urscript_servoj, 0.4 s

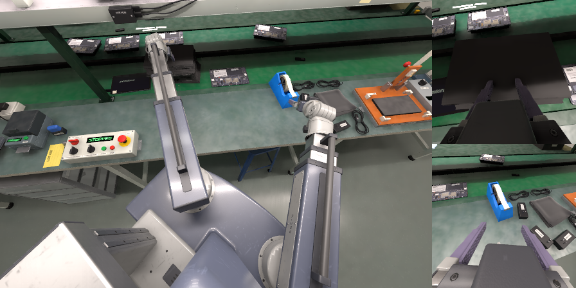R joints -18 27 32 9 -40 -11, 651 48 188, 70 32 -64, 42 -91 0, 80. L joints 55 112 120 10 -54 -17, 515 789 152, 45 41 -79, 67 -74 0, 50. Torso joints 611. Camera 9 39 781, 35 28 -89, 62 -79 0
servoj([-0.3104, 0.027, 0.032, 0.1503, -0.7061, -0.1936]) # right
rq_move(0) # right
servoj([0.9685, 0.112, 0.120, 0.1754, -0.9355, -0.2890]) # left
rq_move(96) # left
set_torso([0.611])

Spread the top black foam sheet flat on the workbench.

servoj([-0.3112, 0.027, 0.032, 0.1485, -0.7087, -0.1919]) # right
servoj([0.9683, 0.113, 0.121, 0.1720, -0.9431, -0.2867]) # left
rq_move(128) # left
